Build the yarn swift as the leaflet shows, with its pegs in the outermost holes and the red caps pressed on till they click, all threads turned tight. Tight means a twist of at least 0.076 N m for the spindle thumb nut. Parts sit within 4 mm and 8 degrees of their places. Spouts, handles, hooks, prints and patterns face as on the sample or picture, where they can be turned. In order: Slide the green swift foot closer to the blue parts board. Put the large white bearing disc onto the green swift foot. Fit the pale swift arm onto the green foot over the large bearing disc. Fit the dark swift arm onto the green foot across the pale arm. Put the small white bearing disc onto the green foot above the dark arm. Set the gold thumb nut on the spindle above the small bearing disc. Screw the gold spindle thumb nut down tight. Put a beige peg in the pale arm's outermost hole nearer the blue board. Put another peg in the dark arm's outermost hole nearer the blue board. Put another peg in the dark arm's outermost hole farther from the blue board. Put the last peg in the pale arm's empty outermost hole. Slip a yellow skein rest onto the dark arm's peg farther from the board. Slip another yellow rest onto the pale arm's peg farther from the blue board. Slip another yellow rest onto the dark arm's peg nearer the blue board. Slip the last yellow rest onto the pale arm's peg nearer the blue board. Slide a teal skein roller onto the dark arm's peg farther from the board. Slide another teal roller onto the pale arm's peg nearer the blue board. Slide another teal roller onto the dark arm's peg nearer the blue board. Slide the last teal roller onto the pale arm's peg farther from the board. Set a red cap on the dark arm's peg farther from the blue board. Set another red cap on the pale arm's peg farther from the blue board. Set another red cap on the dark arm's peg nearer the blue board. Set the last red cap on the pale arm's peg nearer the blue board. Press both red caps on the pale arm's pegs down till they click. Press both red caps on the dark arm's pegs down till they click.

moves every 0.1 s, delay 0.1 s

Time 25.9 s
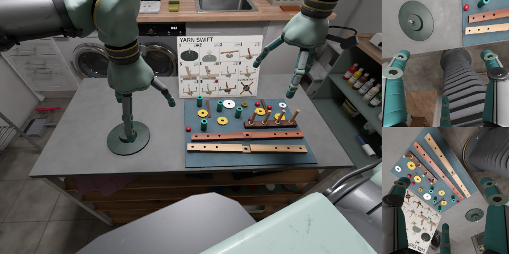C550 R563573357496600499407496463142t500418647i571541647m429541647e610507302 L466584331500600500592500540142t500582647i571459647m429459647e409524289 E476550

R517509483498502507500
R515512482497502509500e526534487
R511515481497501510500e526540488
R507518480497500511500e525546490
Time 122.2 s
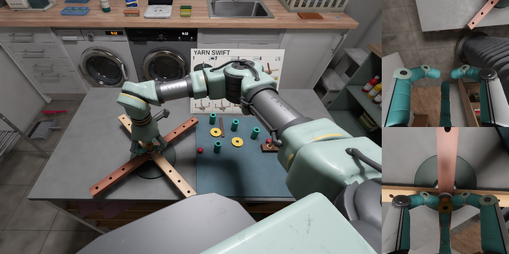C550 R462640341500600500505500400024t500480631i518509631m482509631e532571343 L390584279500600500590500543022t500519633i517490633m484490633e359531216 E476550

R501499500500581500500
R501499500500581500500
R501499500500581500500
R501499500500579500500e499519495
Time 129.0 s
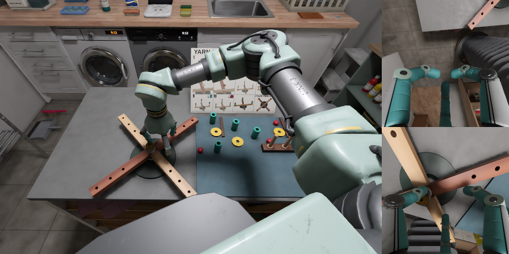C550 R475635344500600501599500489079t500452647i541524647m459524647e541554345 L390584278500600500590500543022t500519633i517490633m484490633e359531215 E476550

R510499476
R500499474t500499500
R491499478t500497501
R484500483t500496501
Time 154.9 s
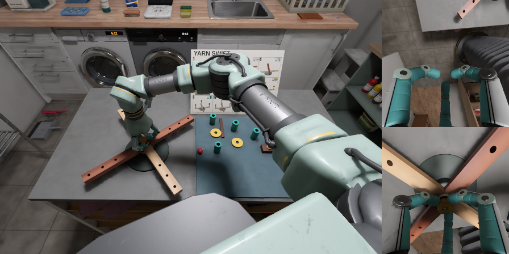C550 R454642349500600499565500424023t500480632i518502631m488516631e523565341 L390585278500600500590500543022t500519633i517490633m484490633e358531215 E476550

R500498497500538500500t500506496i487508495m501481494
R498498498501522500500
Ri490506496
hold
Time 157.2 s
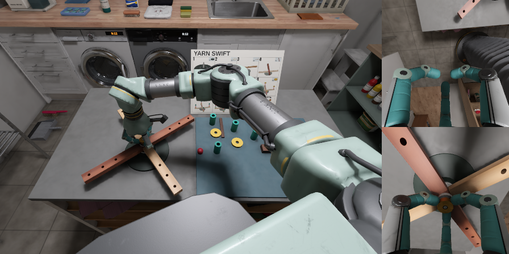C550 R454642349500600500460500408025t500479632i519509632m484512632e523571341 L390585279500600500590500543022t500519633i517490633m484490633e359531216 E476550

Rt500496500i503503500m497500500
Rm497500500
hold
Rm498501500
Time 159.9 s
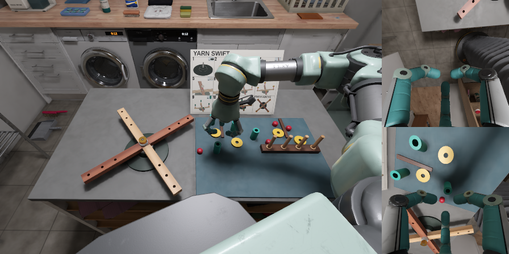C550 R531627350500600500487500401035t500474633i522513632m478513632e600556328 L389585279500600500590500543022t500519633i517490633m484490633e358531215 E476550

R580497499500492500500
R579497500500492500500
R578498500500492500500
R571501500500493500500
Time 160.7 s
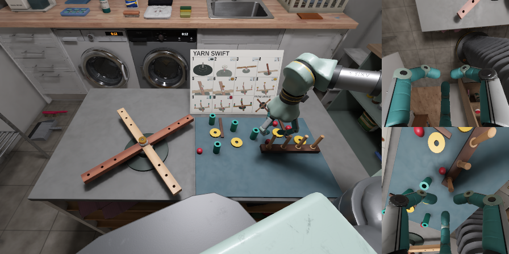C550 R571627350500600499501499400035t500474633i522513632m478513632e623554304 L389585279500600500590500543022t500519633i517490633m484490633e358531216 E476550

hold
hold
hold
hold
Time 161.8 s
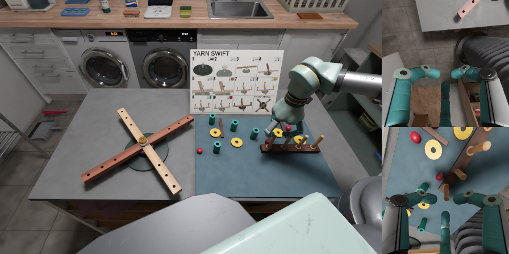C550 R575629350500600499503499400035t500474633i522513632m478513632e624554302 L389585279500600500590500543022t500519633i517490633m484490633e358531216 E476550

hold
R500505497t500505500i496498500m504498500e500507500
R500514496
R501528495t500505500i496498500
R501538496t500504500i497498500m503498500
R501542497t500501499i497498499m503498499
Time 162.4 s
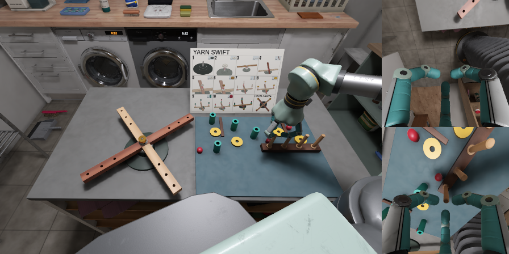C550 R575633350500600499503499400026t500479633i518510632m482511632e624555303 L389584279500600500590500543022t500519633i517490633m484490633e358531216 E476550

R500542498t500506496i489494494m510494494
R500534498t500501499i497499499m502499499
R500524499t500505498i493496496m507496497
R499513499t500498502i505503503m496502503
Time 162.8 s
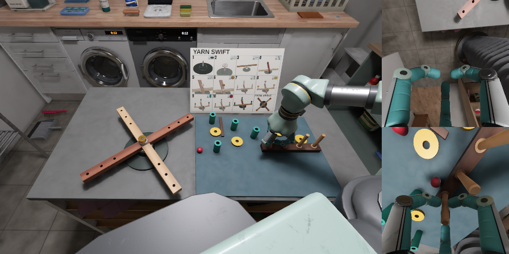C550 R575644349500600499503499400013t500484630i511507629m488507629e622557305 L389583279500600500590500543022t500519633i517490633m484490633e358531216 E476550

Rm496502503
R500501499t500497502i506503504m495503504
Ri502501502m498501502
hold
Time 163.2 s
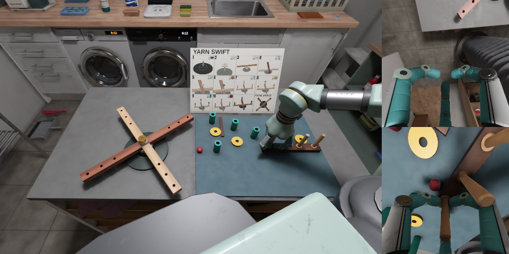C550 R575647349500600499503499400020t500482632i515509632m485509632e621558306 L389584279500600500590500543022t500519633i517490633m484490633e358531216 E476550

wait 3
Rt500506500i495497500m505497500
hold
Rt500505500i495497499m505497499
Rt500504500i495497499m505497499
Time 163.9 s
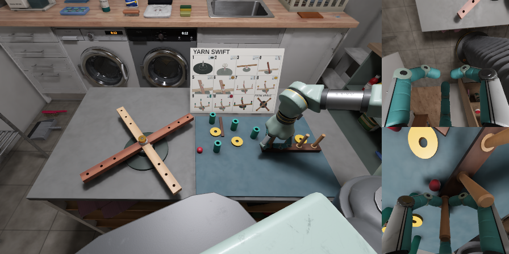C550 R575648349500600500503500400013t500486633i513507633m487507633e621558306 L389584279500600500590500543022t500519633i517490633m484490633e358531216 E476550

Rt500499500i499499499m501499499
Rt500503497i494497496m506497496
Rt500507494i490494491m510494491
Rt500510493i487493489m513493489
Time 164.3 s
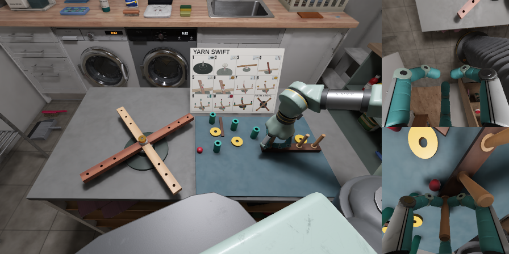C550 R575647349500600500503500400009t500487633i511506633m489506633e621558306 L389584279500600500590500543022t500519633i517490633m484490633e358531216 E476550

R500496499i488493491m512493491
R500491499t500508495
R499483498
R496477497
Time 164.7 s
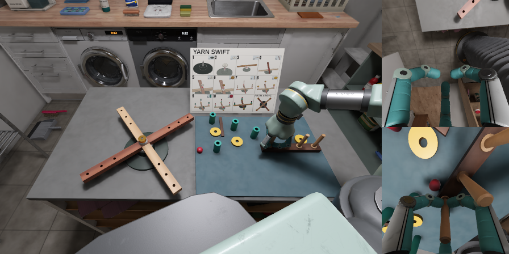C550 R575647349500600499503499400007t500488631i510506632m490506632e622558306 L389584279500600500590500543022t500519633i517490633m484490633e358531216 E476550

R486473492
R470474485500499500500
R454478477500498500500
R442483472500497500500
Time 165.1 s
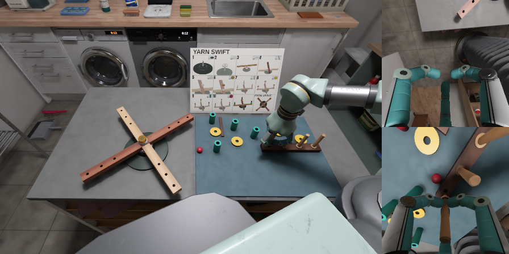C550 R572640348500600500503500400007t500488631i510506632m490506632e622557305 L389583279500600500590500543022t500519633i517490633m484490633e358531216 E476550

R435487468500497500500e473504534
R432490466
R431491465500497500500
R432491465
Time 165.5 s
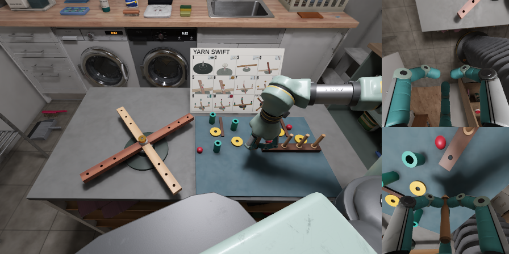C550 R551636338500600500506500400007t500488631i510506632m490506632e613558316 L389584279500600500590500543022t500519633i517490633m484490633e358531216 E476550

R432491465500497500500
R432490465
R431490466500497501500e434511545
R431490465e428509543
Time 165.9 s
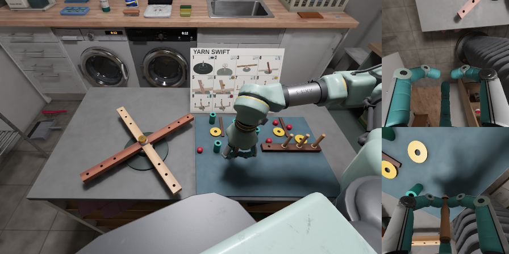C550 R531633328501600500508500400007t500488631i510506632m490506632e597562330 L389584279500600500590500543022t500519633i517490633m484490633e358531216 E476550

R431491466500497501500
R432491465
R432491465500497500500
R433491466
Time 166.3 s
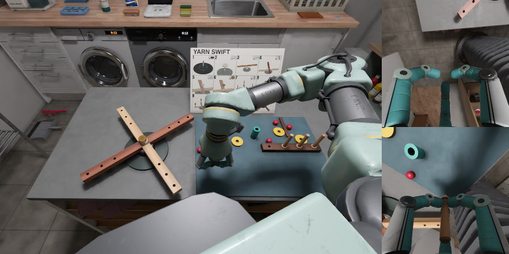C550 R510631318500600500511500401007t500488631i510506632m490506632e573564341 L390584279500600500590500543022t500519633i517490633m484490633e358531216 E476550

R437493468499497500500
R444496471
R457501477
R471505484500499501500
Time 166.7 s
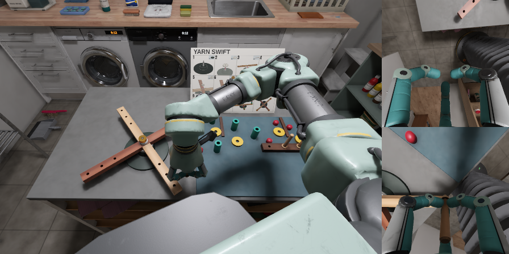C550 R493629310500600500514500401007t500488631i510506632m490506632e554566344 L390584279500600500590500543022t500519633i517490633m484490633e359531216 E476550

R484507491
hold
hold
hold
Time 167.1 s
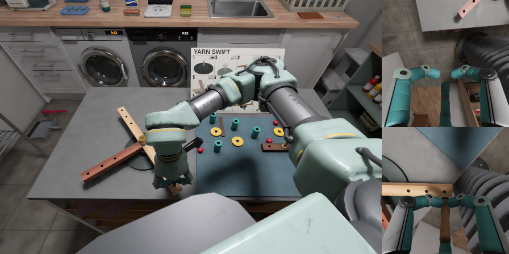C550 R486631306500600500514500401007t500488631i510506632m490506632e544569344 L390584279500600500590500543022t500519633i517490633m484490633e359531216 E476550

hold
R501499499
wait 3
R503499500
hold
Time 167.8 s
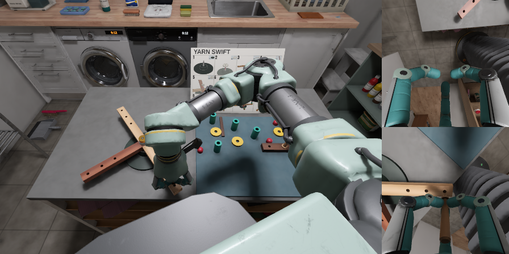C550 R485631306500600500514500401007t500488631i510506632m490506632e544569344 L390584279500600500590500543022t500519633i517490633m484490633e359531216 E476550

hold
hold
hold
R501505500
R501510501
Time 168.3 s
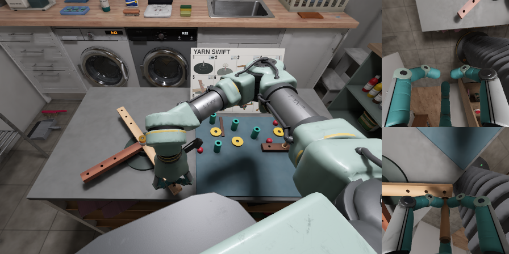C550 R486631306500600500514500401007t500488631i510506632m490506632e544569344 L390584279500600500590500543022t500519633i517490633m484490633e359531216 E476550

R501513501
R501513500
R502512499501500501500
R502512498502499502500
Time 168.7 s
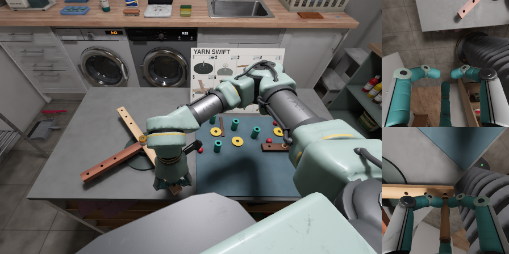C550 R485635306500600500514500401007t500488631i510506632m490506632e545571344 L390584279500600500590500543022t500519633i517490633m484490633e359531216 E476550

R502512498504492502500
R502512498504485502500
R502512499503478501500
R501512500502475500500
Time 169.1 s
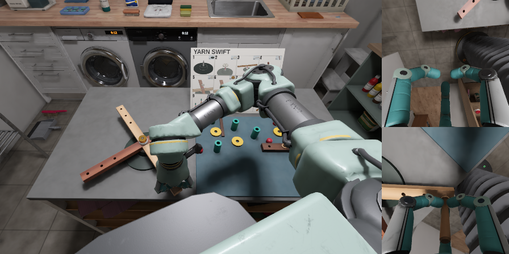C550 R486638306498600502520503402007t500488631i510506632m490506632e545573343 L390584279500600500590500543022t500519633i517490633m484490633e359531216 E476550

R501512500501474500500
R502512500501474499500
R502509500501474499500
R502505500501475499500
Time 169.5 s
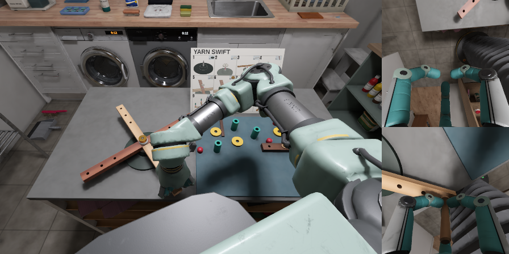C550 R485642306497600504547505412007t500488631i510506632m490506632e544572344 L390584279500600500590500543022t500519633i517490633m484490633e359531216 E476550

R501500500499481499500
R501496500498488498500
R501494500497495497500
R501491500496498497500
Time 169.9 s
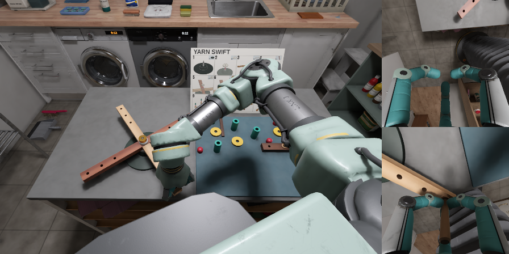C550 R485642307498600503563504422007t500488631i509506631m489505632e543570344 L390584279500600500590500543022t500519633i517490633m484490633e359531216 E476550

hold
hold
Rt500509494i490492492
hold
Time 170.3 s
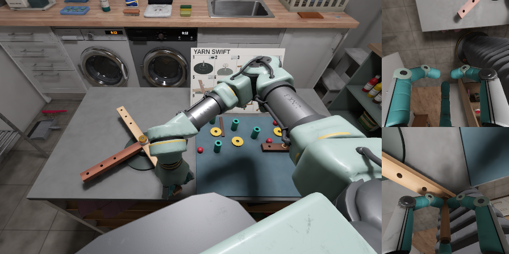C550 R486640306500600499564499423007t500488631i509506632m489505632e543568344 L390584279500600500590500543022t500519633i517490633m484490633e359531215 E476550

R501498499
hold
Rt500507495i492494494m510495493
Rt500502499i497498498m504498498
Rt500499500i501500500m499500500
Rt500498500i502501500m498501500
Rt500497500i503502500m497502500
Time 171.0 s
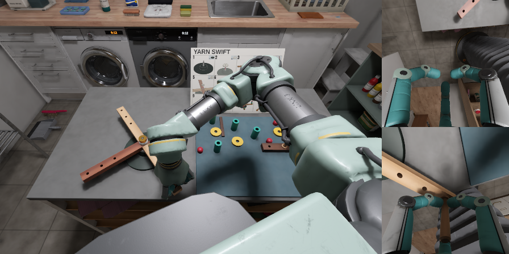C550 R485640306500600499564499423010t500486632i511506632m488505632e543568344 L390584279500600500590500543022t500519633i517490633m484490633e359531216 E476550

Rt500496500i503502500m497502500
Rt500494500i505503500m496504500
Rt500496500
hold
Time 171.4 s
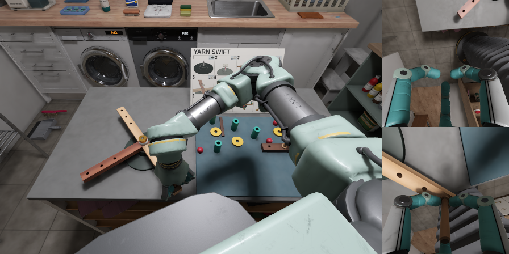C550 R485640306500600499564499423021t500480632i515509632m484509632e543568344 L390584279500600500590500543022t500519633i517490633m484490633e359531216 E476550

Ri502501500
Rt500500501
hold
R502498500
R502493500
R502485500
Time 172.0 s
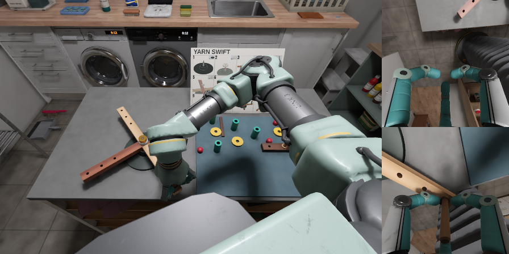C550 R486640306500600499564499423024t500480633i517510632m483510632e543568344 L390584279500600500590500543022t500519633i517490633m484490633e359531216 E476550

R501470499
R501455499
R504441500500501500500e503458504
R510435503500502500500e511452504
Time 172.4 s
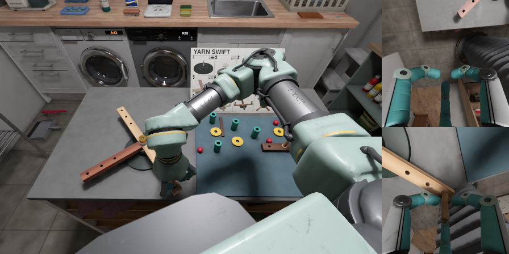C550 R485631306500600499564500423024t500480633i517510632m483510632e543564345 L390584279500600500590500543022t500519633i517490633m484490633e359531216 E476550

R527445510500505500500
R545462517500508500500
R561482523500511500500
R569495527500512500500
